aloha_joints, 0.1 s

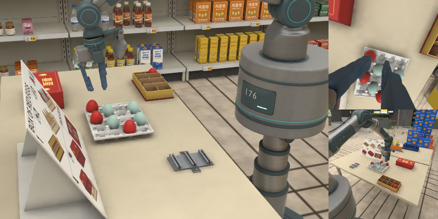R joints 30 56 72 -1 59 -97, 590 -329 104, -12 5 -99, -91 38 13, 30. Torso joints 256. Base. Camera 1330 829 673, -60 -67 -43, -76 65 2
[0.525, 0.986, 1.251, -0.019, 1.034, -1.688, 0.33, 0.256, 0.000, 0.000, 0.000]

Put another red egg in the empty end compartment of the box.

[0.515, 1.046, 1.181, -0.017, 1.044, -1.679, 0.49, 0.256, 0.000, 0.000, 0.000]
